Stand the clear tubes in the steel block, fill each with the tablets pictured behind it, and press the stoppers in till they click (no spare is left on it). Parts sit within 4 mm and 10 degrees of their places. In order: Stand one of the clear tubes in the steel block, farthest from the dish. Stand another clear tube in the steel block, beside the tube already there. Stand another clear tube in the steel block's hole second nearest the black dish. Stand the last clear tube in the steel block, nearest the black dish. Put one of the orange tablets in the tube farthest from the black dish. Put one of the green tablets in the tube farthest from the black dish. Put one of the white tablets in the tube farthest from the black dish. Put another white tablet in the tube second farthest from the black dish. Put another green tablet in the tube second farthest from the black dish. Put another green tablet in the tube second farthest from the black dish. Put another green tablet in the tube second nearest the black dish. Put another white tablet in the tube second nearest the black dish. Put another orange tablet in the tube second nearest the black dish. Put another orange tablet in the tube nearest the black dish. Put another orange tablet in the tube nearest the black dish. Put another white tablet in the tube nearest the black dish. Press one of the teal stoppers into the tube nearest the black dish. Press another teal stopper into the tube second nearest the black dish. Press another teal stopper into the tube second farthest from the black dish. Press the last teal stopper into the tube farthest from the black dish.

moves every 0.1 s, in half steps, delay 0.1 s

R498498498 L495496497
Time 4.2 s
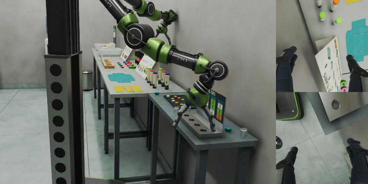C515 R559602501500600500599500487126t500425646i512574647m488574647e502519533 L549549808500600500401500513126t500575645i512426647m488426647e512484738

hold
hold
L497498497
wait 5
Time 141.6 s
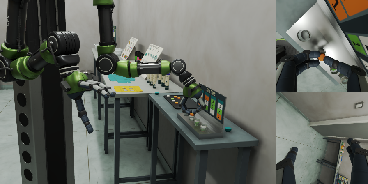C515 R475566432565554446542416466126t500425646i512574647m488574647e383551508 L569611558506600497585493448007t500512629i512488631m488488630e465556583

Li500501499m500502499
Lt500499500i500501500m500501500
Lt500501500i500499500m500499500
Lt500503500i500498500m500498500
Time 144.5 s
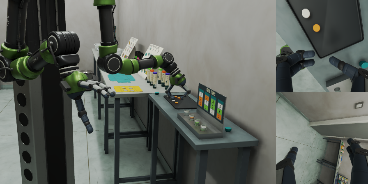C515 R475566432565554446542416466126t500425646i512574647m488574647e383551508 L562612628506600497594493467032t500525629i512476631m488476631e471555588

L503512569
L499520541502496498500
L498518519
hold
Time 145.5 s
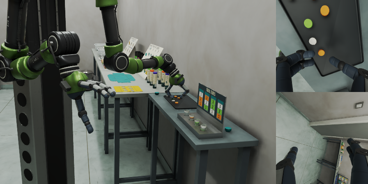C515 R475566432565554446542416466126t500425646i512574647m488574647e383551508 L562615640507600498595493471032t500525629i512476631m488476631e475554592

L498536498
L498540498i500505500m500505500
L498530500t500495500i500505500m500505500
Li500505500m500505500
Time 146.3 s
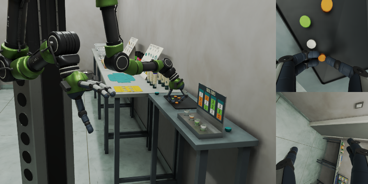C515 R475566432565554446542416466126t500425646i512574647m488574647e383551508 L562622640507600498595493471010t500515629i512487631m488487631e475554593

Lt500495501i500505500m500502500
Lt500500501i500501499
Lt500498498i500502498m500502498
L498494498t500498497i500503497m500503498
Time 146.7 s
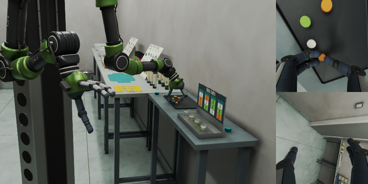C515 R475566432565554446542416466126t500425646i512574647m488574647e383551508 L562622640507600498595493471008t500513630i512488631m488488631e475554593

L497486497
L497476486500502502500t500497499i500503499m500503499
L497470468500504502500
L496470435500508502500
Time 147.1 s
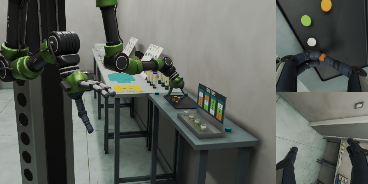C515 R475566432565554446542416466126t500425646i512574647m488574647e383551508 L562619638506600498595494470007t500513629i512489631m488489631e474555592

L498472404500510502500
L496474380500512502500
L496472370500514502500
L493468366500514502500
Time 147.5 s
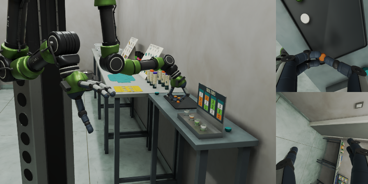C515 R475566432565554446542416466126t500425646i512574647m488574647e383551508 L562614620505600498593495464007t500513629i512489631m488489631e468556585

L492466367500516500500
L493468366500516500500
L495470366498516498500
L504472366498514498500
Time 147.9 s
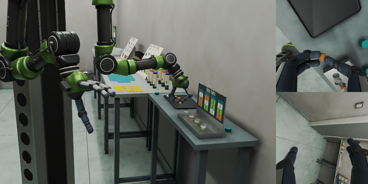C515 R475566432565554446542416466126t500425646i512574647m488574647e383551507 L561609597504600499590496456007t500513629i512489631m488489631e460556582

L509472371498514498500
L512472385498512498500
L510476404497510497500
L506486431
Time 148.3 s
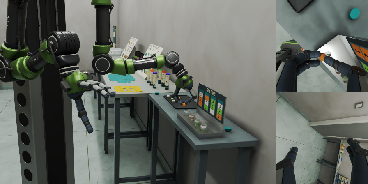C515 R475566432565554446542416466126t500425646i512574647m488574647e383551508 L563605577505600498586495449007t500513629i512489631m488489631e459556583

L502498454498506498500
L499502476
L498502490498502498500
L498500498498500498500
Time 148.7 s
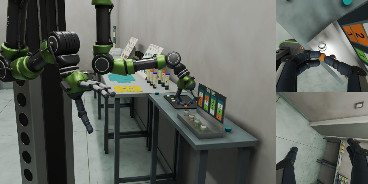C515 R475566432565554446542416466126t500425646i512574647m488574647e383551508 L564604571506600497585494447007t500513629i512489631m488489631e459556583

hold
hold
hold
hold
L505510511
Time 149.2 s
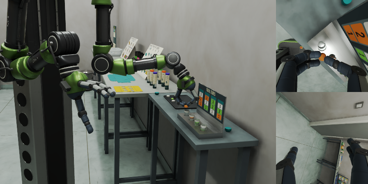C515 R475566432565554446542416466126t500425646i512574647m488574647e383551508 L563605571506600496585493447007t500513629i512489631m488489631e459556583

L511518520
L511526524
L508524517
L504522509
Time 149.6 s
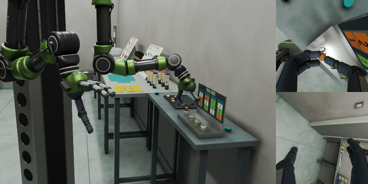C515 R475566432565554446542416466126t500425646i512574647m488574647e383551508 L565608574506600496585493447007t500513629i512489631m488489631e461556583

L501516504
L498510502
hold
hold
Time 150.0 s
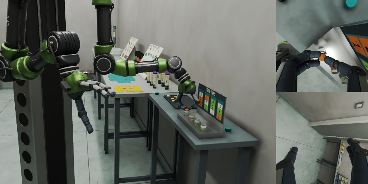C515 R475566432565554446542416466126t500425646i512574647m488574647e383551508 L566611575506600496585493447007t500513629i512489631m488489631e461556583

hold
Li500502499m500502499
Lt500499500i500501500m500501500
Lt500501500i500499500m500499500
Lt500503500i500498500m500498500
Lt500504500i500496500m500496500
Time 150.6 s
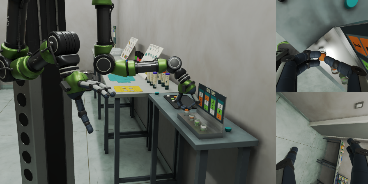C515 R475566432565554446542416466126t500425646i512574647m488574647e383551508 L566611575506600496585493447008t500514629i512489631m488488631e461556583

Lt500510500i500489500m500489500
Lt500510500i500488500m500488500
hold
hold
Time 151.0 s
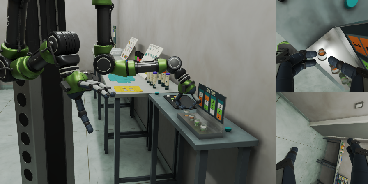C515 R475566432565554446542416466126t500425646i512574647m488574647e383551508 L566611575506600496585493447030t500524630i512477631m488477631e461556583

hold
L498496500
L498488500
L497480503
L491478523502502500500
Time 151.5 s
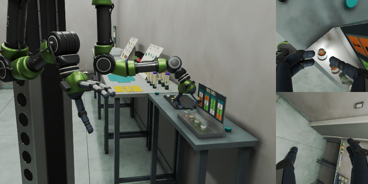C515 R475566432565554446542416466126t500425646i512574647m488574647e383551508 L566610575506600496585493447033t500526630i512476631m488475631e461556583

L484484549502506500500
L477496583502510502500
L475506610500514502500
L483512629500514502500
